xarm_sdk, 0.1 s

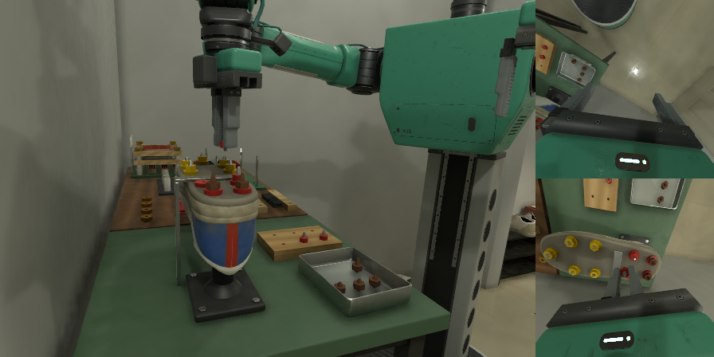R 700 -102 236, 0 0 -100, 8 100 0, 15. L 474 253 295, -1 0 -100, 0 100 0, 110. Camera 1001 299 286, -68 -70 -21, -72 69 4
right.set_servo_cartesian([700.0, -102.0, 235.9, 179.8, -0.1, 175.3])
right.set_gripper_position(117)
left.set_servo_cartesian([473.6, 252.6, 295.2, 179.9, -0.4, -180.0])
left.set_gripper_position(850)

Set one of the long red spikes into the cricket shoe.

right.set_servo_cartesian([733.3, -100.2, 231.8, 180.0, 0.3, 177.8])
right.set_gripper_position(1)
left.set_servo_cartesian([473.6, 252.7, 295.1, 179.9, -0.4, -180.0])
